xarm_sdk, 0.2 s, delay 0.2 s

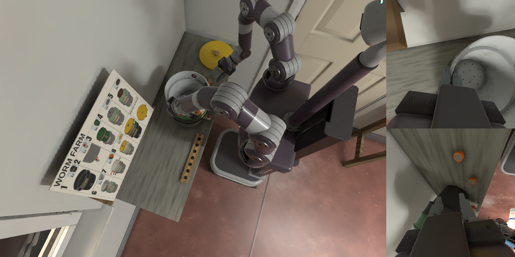R 362 -231 141, 51 46 -73, -84 5 -55, 42. L 495 84 285, 46 -20 -86, -37 -93 2, 9. Base. Camera 225 455 1310, 12 -28 -95, -94 -35 -2
right.set_servo_cartesian([361.6, -230.8, 141.3, -143.1, 24.3, -76.4])
right.set_gripper_position(380)
left.set_servo_cartesian([494.9, 83.6, 285.1, 178.5, -30.3, -20.9])
left.set_gripper_position(77)
base.move(0.0, 0.0, 0.0)

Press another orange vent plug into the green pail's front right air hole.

right.set_servo_cartesian([368.5, -257.6, 103.2, -159.6, 37.0, -112.8])
left.set_servo_cartesian([496.2, 83.5, 285.4, 179.5, -30.5, -21.1])
left.set_gripper_position(0)
base.move(0.2, 0.2, 0.0)
